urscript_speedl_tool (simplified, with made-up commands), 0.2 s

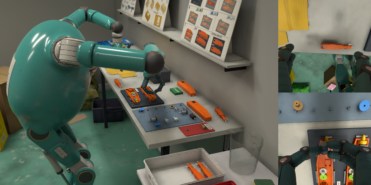R 66 610 1407, 8 99 -10, -95 4 -31, 10, tips 0 -15 129, 12 13 130, -12 13 130. L -137 555 1727, -1 100 0, 30 0 -95, 126, tips 0 75 145, 12 -74 147, -12 -74 147. Base. Camera 661, -1 39 92, 100 2 0

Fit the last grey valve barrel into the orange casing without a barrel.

right: speedl(in_tool([-0.077, 0.022, 0.048, -0.09, 0.10, 0.02]), a=5)
right: rq_move(255)
right: set_thumb([0.000, 0.000, 0.000])
right: set_index([0.000, 0.000, 0.000])
right: set_middle([0.000, 0.000, 0.000])
left: speedl(in_tool([0.000, 0.000, 0.000, 0.00, 0.00, 0.00]), a=5)
left: rq_move(0)
left: set_thumb([0.000, 0.000, 0.000])
left: set_index([0.000, 0.000, 0.000])
left: set_middle([0.000, 0.000, 0.000])
set_base([0.000, 0.000, 0.00])
